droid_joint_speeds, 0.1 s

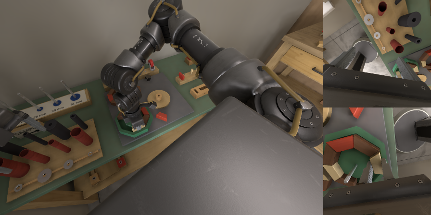R joints 98 17 -114 125 -68 -6 117, 395 -135 925, 0 0 -100, -98 20 0, 24. L joints 125 26 -112 123 -68 23 -138, 440 180 1110, 0 0 -100, 61 -80 0, 110. Torso joints 779. Camera 106 -46 1464, 45 -37 -82, -64 -77 0

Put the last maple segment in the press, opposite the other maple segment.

[-0.06, -0.01, -0.02, -0.05, 0.01, -0.03, -0.05, 0.67, 0.00, 0.00, 0.00, 0.00, 0.00, 0.00, -0.01, 0.00, 0.000]
